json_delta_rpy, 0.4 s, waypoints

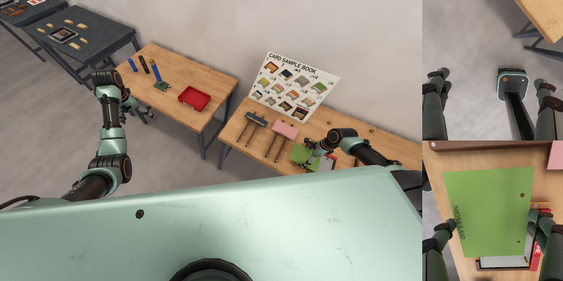R 314 -560 923, 0 1 -100, 78 -62 0, 110, tips 0 -66 146, 12 61 147, -12 62 147. L 566 305 1072, 0 0 -100, 0 -100 0, 126, tips 0 75 145, 12 -74 147, -12 -74 147. Base. Camera 115 -9 1660, 44 -5 -90, -12 -99 0

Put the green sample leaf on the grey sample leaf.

{"right": {"position": {"x": -40.1, "y": -57.4, "z": -2.0}, "rotation": {"roll": -0.2, "pitch": 0.1, "yaw": -0.4}, "grip": 0.76, "thumb": {"thumb_x": 0.0, "thumb_y": 5.0, "thumb_z": 1.3}, "index": {"index_x": 0.0, "index_y": -4.7, "index_z": 0.8}, "middle": {"middle_x": 0.0, "middle_y": -3.9, "middle_z": 0.1}}, "left": {"position": {"x": 0.0, "y": 0.1, "z": 0.0}, "rotation": {"roll": 0.0, "pitch": -0.1, "yaw": 0.0}}, "base": {"forward": 0.1, "left": 0.1, "turn_left": 0.0}}
